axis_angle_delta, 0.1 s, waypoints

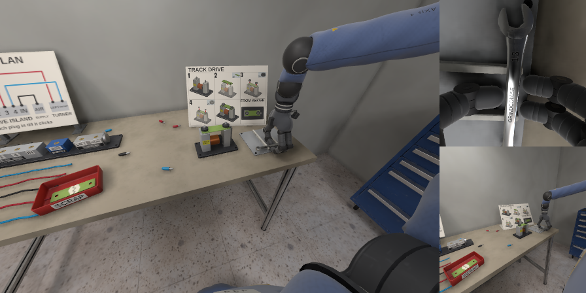R 559 -376 9, -4 0 -100, -100 -6 4, 18, tips 0 -21 158, 15 20 160, -15 19 160. Base. Head -14 40. Camera 136 -27 432, 74 -18 -64, -24 -97 0

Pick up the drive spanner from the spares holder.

position: 0.0 -0.1 0.2; rotation: 0.12 -0.99 -0.10 0.4; gripper: 0.8; thumb: 0.0 0.5 0.0; index: 0.0 -0.4 0.0; middle: 0.0 -0.5 0.0
base: 0.0 0.0 0.0
head: 0.6 0.0
